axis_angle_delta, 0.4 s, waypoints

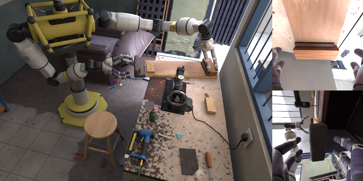R 429 424 812, 29 95 -14, -4 -13 -99, 134, tips 29 -80 235, 29 80 235, -29 80 235, -29 -80 235. L 696 1079 871, 15 31 -94, -90 43 0, 202, tips 29 147 212, 29 -147 215, -29 -147 215, -29 147 215. Camera 1637 -139 1797, -64 34 -69, 44 90 3

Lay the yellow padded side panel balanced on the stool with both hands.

right position: 2.6 5.1 -0.3; rotation: 0.03 0.05 -1.00 0.4; gripper: 10.1; thumb: 0.0 1.6 0.0; index: 0.0 -2.0 0.0; middle: 0.0 -2.0 0.0; ring: 0.0 2.0 0.0
left position: 1.5 1.2 -5.3; rotation: 0.21 -0.63 0.74 0.5; thumb: 0.0 -0.9 0.9; index: 0.0 1.1 0.6; middle: 0.0 1.1 0.6; ring: 0.0 -1.1 0.6
